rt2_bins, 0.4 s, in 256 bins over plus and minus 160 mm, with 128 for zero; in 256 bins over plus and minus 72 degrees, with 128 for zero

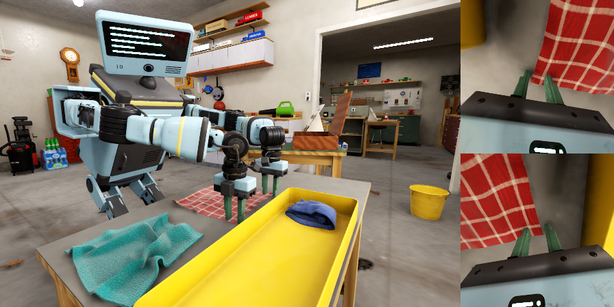R 664 -128 13, -2 0 -100, 100 -1 -2, 30. L 667 107 13, -2 -1 -100, -100 4 2, 30. Base. Camera 983 -610 302, -56 81 -18, 83 56 -2

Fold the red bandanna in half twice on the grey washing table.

0 126 128 128 128 128 128 220 127 128 128 128 128 128 221 128 128 128
